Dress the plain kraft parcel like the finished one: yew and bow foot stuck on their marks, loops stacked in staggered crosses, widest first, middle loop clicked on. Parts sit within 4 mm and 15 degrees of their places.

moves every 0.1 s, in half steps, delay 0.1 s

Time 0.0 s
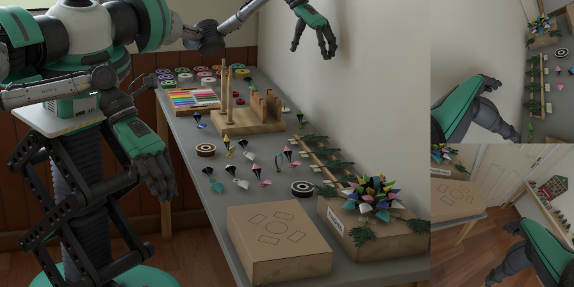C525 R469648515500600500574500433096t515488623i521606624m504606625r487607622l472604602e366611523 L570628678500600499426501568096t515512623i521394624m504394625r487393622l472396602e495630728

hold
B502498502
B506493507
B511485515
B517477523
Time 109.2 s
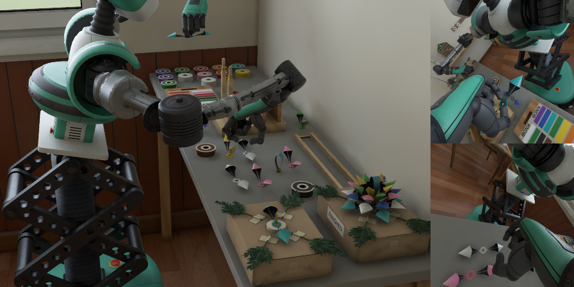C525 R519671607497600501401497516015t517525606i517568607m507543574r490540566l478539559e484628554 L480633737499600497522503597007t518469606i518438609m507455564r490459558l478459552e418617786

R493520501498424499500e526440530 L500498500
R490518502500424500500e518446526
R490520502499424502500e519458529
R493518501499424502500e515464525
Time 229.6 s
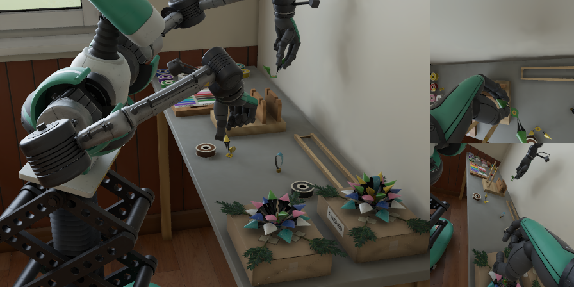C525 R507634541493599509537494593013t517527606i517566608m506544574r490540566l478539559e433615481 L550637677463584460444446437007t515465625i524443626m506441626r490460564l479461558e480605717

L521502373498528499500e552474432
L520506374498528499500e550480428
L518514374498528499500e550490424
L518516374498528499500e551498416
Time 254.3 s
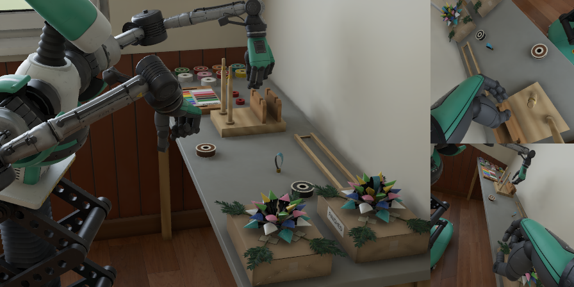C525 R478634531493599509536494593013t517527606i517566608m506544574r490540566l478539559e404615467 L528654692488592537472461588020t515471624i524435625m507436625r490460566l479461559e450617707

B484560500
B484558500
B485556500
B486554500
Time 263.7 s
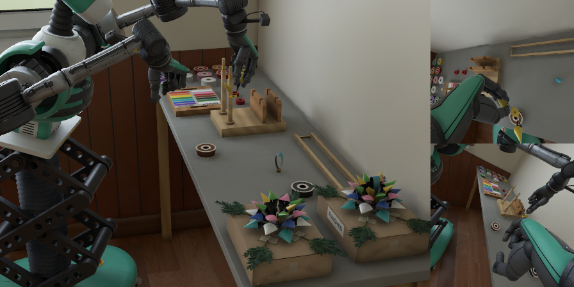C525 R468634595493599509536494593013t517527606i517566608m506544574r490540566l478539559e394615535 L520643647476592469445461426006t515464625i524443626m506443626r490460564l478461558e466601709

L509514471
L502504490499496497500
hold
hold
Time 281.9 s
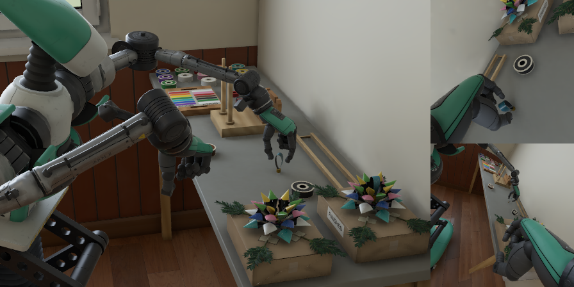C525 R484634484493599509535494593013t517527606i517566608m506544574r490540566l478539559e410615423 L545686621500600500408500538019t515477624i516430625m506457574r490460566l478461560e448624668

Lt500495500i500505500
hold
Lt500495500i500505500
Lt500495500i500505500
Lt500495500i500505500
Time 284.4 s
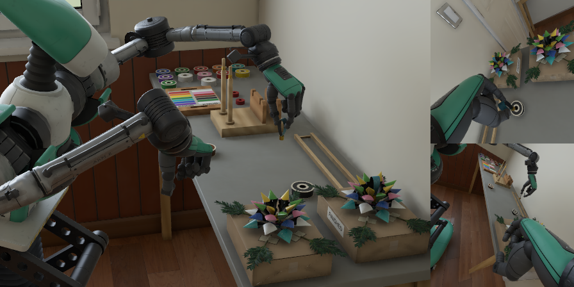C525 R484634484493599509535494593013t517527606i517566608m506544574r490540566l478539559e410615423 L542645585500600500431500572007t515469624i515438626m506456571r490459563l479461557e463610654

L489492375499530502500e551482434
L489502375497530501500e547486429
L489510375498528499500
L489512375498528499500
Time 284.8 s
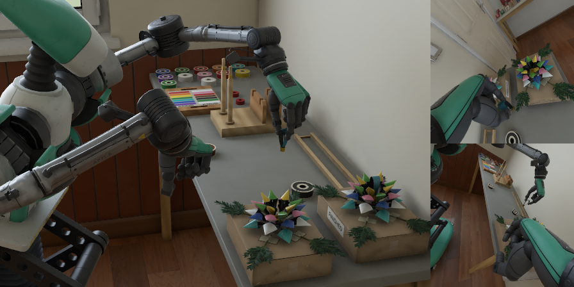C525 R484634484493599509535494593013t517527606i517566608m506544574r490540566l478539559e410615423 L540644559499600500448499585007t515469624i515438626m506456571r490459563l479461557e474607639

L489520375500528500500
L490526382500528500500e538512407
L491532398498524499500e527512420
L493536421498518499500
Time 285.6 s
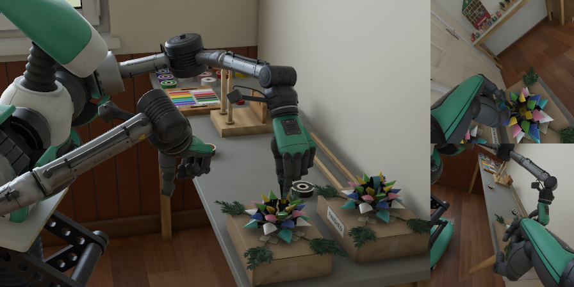C525 R484634484493599509535494593013t517527606i517566608m506544574r490540566l478539559e410615423 L537656526500600500472500596007t515469624i515438626m506456571r490459563l479461557e483613616

hold
hold
L488510506
L478518509
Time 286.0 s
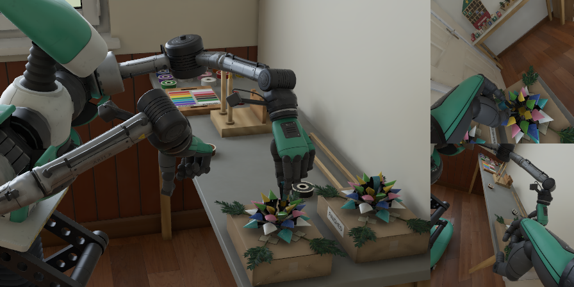C525 R484634484493599509535494593013t517527606i517566608m506544574r490540566l478539559e410615423 L537656526500600500472500596007t515469624i515438626m506456570r490459563l479461557e483613617

L480522508
L489518504
L498516499
L502510496
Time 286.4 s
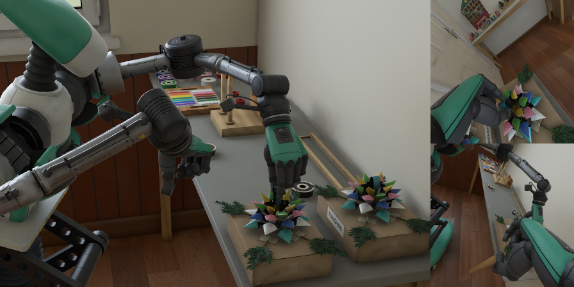C525 R484634484493599509535494593013t517527606i517566608m506544574r490540566l478539559e410615423 L534660527500600500472500596007t515469624i515438626m506456570r490459563l479461557e483615620

hold
L501502498
L500506500
L500508500
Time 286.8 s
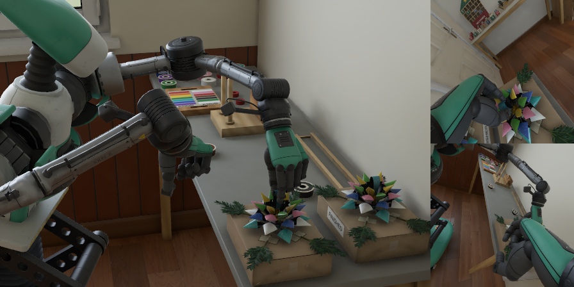C525 R484634484493599509535494593013t517527606i517566608m506544574r490540566l478539559e410615423 L534661527500600500472500596007t515469624i515438626m506456570r490459563l479461557e483615620

hold
hold
hold
L499504502
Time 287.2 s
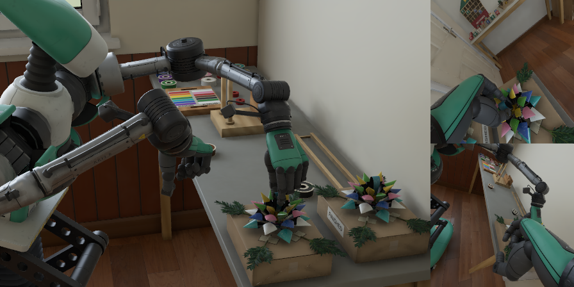C525 R484634484493599509535494593013t517527606i517566608m506544574r490540566l478539559e410615423 L534663527500600500472500596007t515469624i515438626m506456570r490459563l479461557e483616620

L501510503497498501500t500497499i500503499
Lt500499500i500501500
Lt500501500i500499500
Lt500501500i500499500
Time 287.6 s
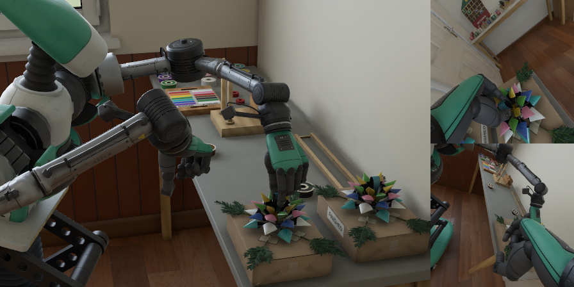C525 R484634484493599509535494593013t517527606i517566608m506544574r490540566l478539559e410615423 L534664527499600499471501596007t515470624i515438626m506456570r490459563l479461557e483616620

Lt500502500i500498500
Lt500503500i499497500
Lt500504500i499496500
Lt500502500i500496500m500500502r500500501l500500501
Li500498500r500500502l500500502
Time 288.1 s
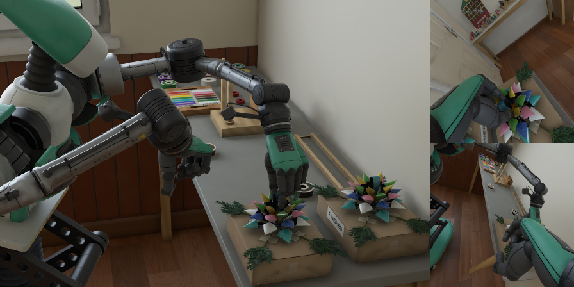C525 R484634484493599509535494593013t517527606i517566608m506544574r490540566l478539559e410615423 L534664527499600499471501596013t515474624i515434626m506456570r490459563l479461557e483617620

Lm500500502
Lm500500502r500500502l500500502
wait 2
L498490499
L498482499503500499500e497484496
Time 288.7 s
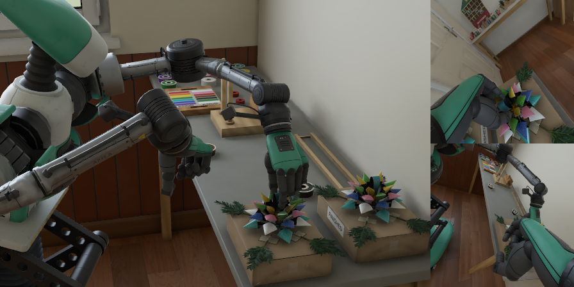C525 R484634484493599509535494593013t517527606i517566608m506544574r490540566l478539559e410615423 L534664527499600499471501596014t515474624i515433626m507456574r490459566l478461559e483616620

L498478499e498482495
L498482499e500490496
L500490500e502498496
Le501498498
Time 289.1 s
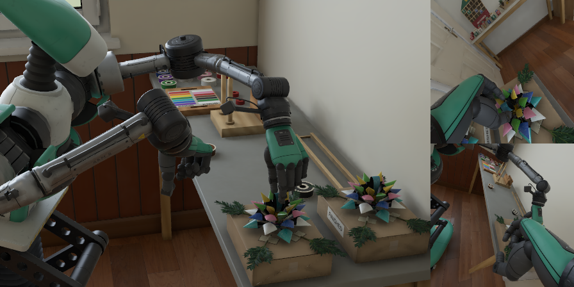C525 R484634484493599509535494593013t517527606i517566608m506544574r490540566l478539559e410615423 L534660527500600500471500596014t515474624i515433626m507456574r490459566l478461559e483614620

hold
Lt500497500i500504500
Lt500495500i500506500
Lt500495500i501506500
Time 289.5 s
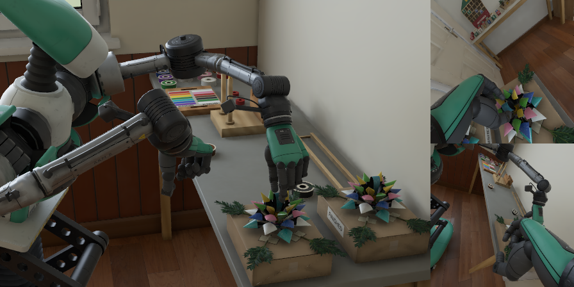C525 R484634484493599509535494593013t517527606i517566608m506544574r490540566l478539559e410615423 L534660527500600500471500596012t515472624i515435626m507456574r490459566l478461559e483614620

Lt500496500i501506500
Lt500496500i501506500
Lt500496500i501506500
Lt500496500i501506500
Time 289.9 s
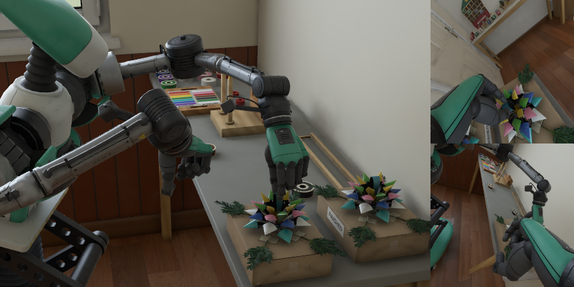C525 R484634484493599509535494593013t517527606i517566608m506544574r490540566l478539559e410615423 L534660527500600500471500596003t515467625i516442626m507456574r490459566l478461559e483614620

Lt500497499i500505498
Lt501492497i501510496m500500498r500500498l501500498
Li501507496m500500497r500500497
Lt501491498i501507498m500500497l500500497
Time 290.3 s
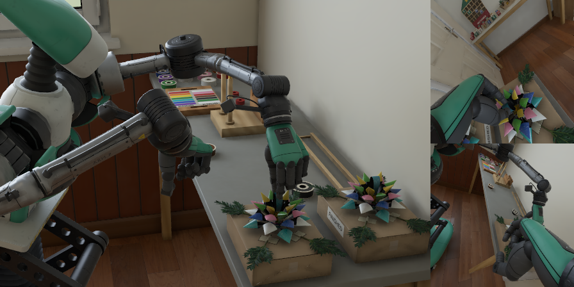C525 R484634484493599509535494593013t517527606i517566608m506544574r490540566l478539559e410615423 L534660527500600500471500596000t515465624i516446625m507456573r490459565l479461558e483614620

Lm500500497r500500497
Lt500496499l500499498
Li501505499m500500498r500499498
hold
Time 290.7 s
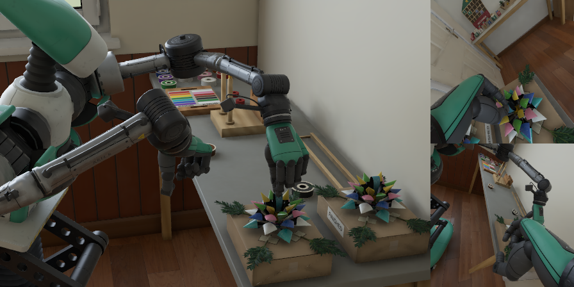C525 R484634484493599509535494593013t517527606i517566608m506544574r490540566l478539559e410615423 L534659527500600500471500596000t515462623i517448625m507456569r490459561l479460556e483613619

hold
L499508502
L499512502
hold
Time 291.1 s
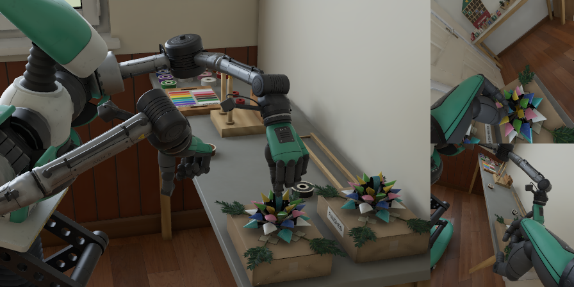C525 R484634484493599509535494593013t517527606i517566608m506544574r490540566l478539559e410615423 L534659527500600500471500596000t515462623i517449625m507456568r490459561l479460555e483614620

L499512502
L502514501
hold
hold
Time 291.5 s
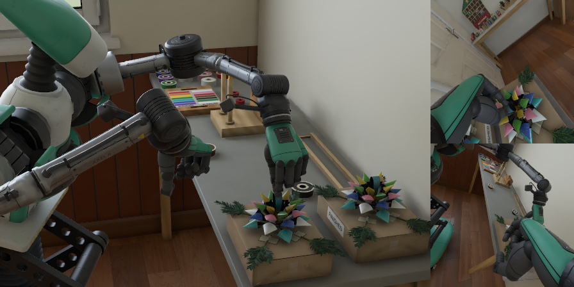C525 R483634484493599509535494593013t517527606i517566608m506544574r490540566l478539559e410615423 L534659526500600499471501596000t515463623i517449625m507456568r490459561l479460555e483614619

L499514502
hold
hold
hold
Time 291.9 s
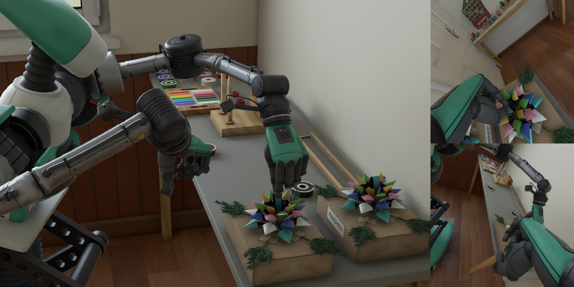C525 R483634484493599509535494593013t517527606i517566608m506544574r490540566l478539559e410615423 L534659526500600499471501596000t515463623i517449625m507456568r490459561l479460555e483614620

L501516503
L501518503
L501520503t501494499
hold
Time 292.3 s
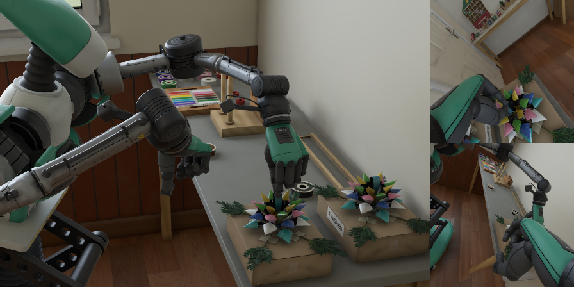C525 R483634484493599509535494593013t517527606i517566608m506544574r490540566l478539559e410615423 L534659527500600499471501596000t514463623i517448625m507456568r490459561l479460555e483614620

L501520503
L502522501
hold
Lt502495499i501506498
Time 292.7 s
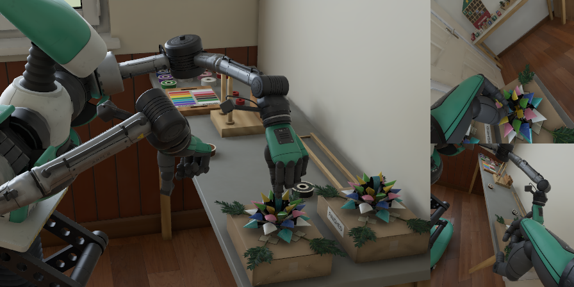C525 R483634484493599509535494593013t517527606i517566608m506544574r490540566l478539559e410615423 L534660526500600499471501596000t514463624i517448625m507456568r490459561l479460555e483614620

hold
hold
L502506501
L499510502t501496499i500505498
L500510500t500499500i500502500
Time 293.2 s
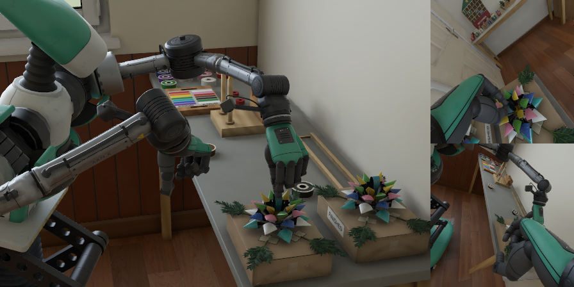C525 R484634484493599509535494593013t517527606i517566608m506544574r490540566l478539559e410615423 L534659526500600500471500596000t514463624i517448625m507456568r490459561l479460555e483614619

L499508502t500501500i500499500
L499506502t500502500i500499500
L499504502t500503500i500498499
L499502502t501503500i500494501
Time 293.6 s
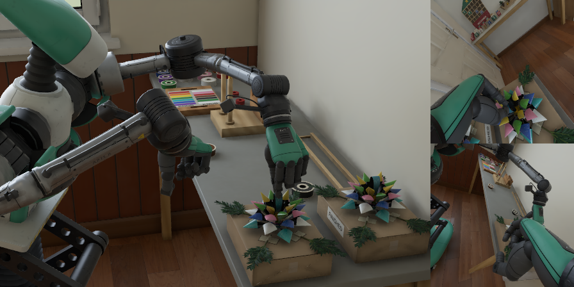C525 R484634484493599509535494593013t517527606i517566608m506544574r490540566l478539559e410615423 L534659526500600500471500596000t514465624i517449625m507456568r490459561l479460555e483614619

L499498502t501506500i499488500m500500501r500500501l500500501
Lt501512500i498479498m500500503r500500502l500500502
Lt500509500i498484497m500500504r500501503l500501503
Lt500503500i499493499m500501503r500501503
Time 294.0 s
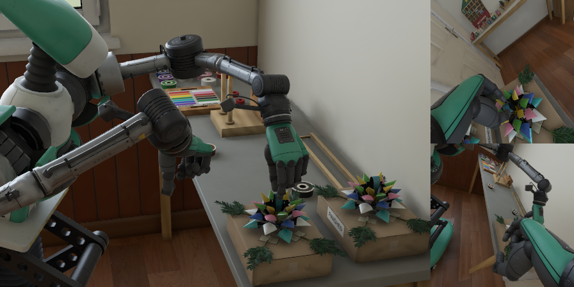C525 R484634484493599509535494593013t517527606i517566608m506544574r490540566l478539559e410615423 L534659527500600500471500596016t515475624i515432624m507456571r490459563l478460557e483614619

Li499501501m500500502r500501503l500501502
Lm500500502
Li500502501
hold
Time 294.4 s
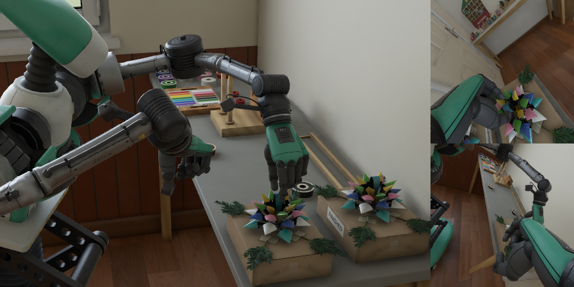C525 R484634484493599509535494593013t517527606i517566608m506544574r490540566l478539559e410615423 L534659526500600500471500596014t515474624i515432625m507457574r490460566l478461559e483614619

L501502503
hold
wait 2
L498486499
L498470499
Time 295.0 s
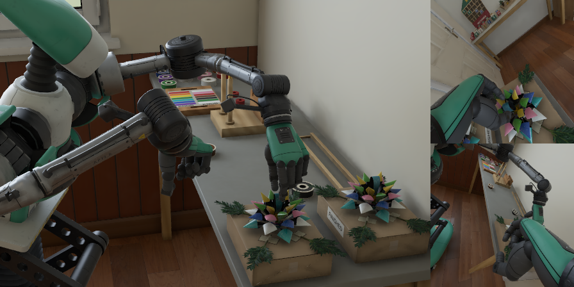C525 R484634484493599509535494593013t517527606i517566608m506544574r490540566l478539559e410615423 L534659527500600500471500596014t515474624i515433626m507457574r490460566l478461559e483614620

L498448499
L496432500t500503501i500497500e494468493
L486412502t500509501i500491500e492458494
L476400504t501513500i500486500e487452498
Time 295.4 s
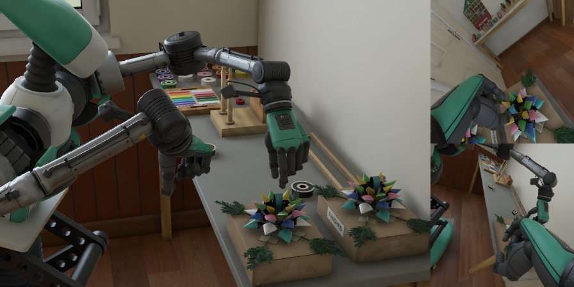C525 R484634484493599509535494593013t517527606i517566608m506544574r490540566l478539559e410615423 L534648527500600500471500596017t515476624i515431626m507457574r490460566l478461559e481608619

L473398505t501513500i500487500
L473408505
L477426502
L484446501t500502500
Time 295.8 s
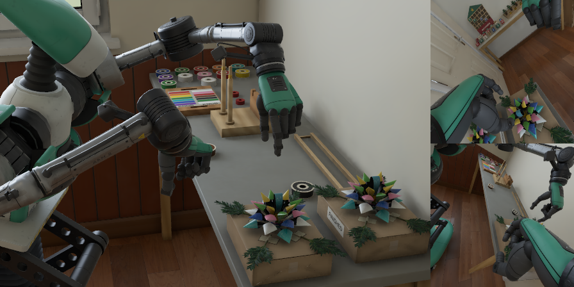C525 R484634484493599509535494593013t517527606i517566608m506544574r490540566l478539559e410615423 L528627527500600500471500596038t515490625i515417626m507457574r490460566l478461559e479600619

L491472500
L497490501
hold
hold
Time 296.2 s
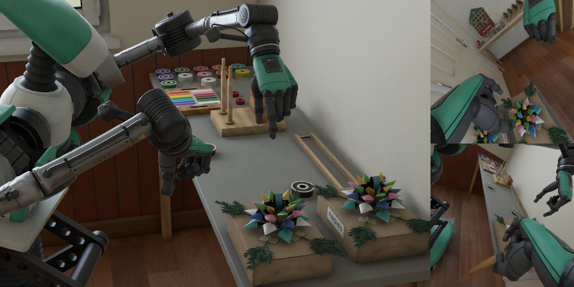C525 R484634484493599509535494593013t517527606i517566608m506544574r490540566l478539559e410615423 L527622528500600500471500596039t515491625i515416626m507457574r490460566l478461559e478599618

hold
hold
hold
hold
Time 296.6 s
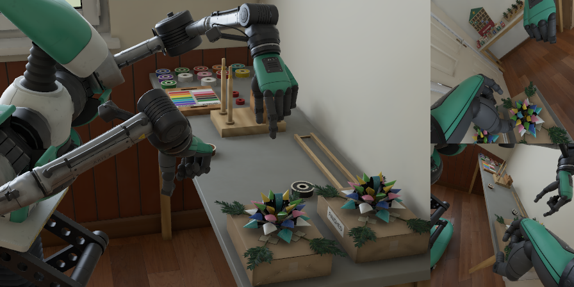C525 R484634484493599509535494593013t517527606i517566608m506544574r490540566l478539559e410615423 L527622528500600500471500596039t515491625i515416626m507457574r490460566l478461559e478599618

hold
hold
hold
hold
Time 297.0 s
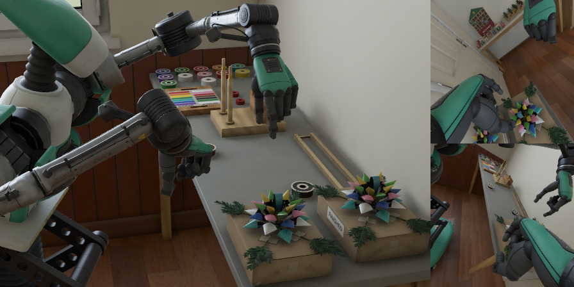C525 R484634484493599509535494593013t517527606i517566608m506544574r490540566l478539559e410615423 L527622528500600500471500596039t515491625i515416626m507457574r490460566l478461559e478599618

done
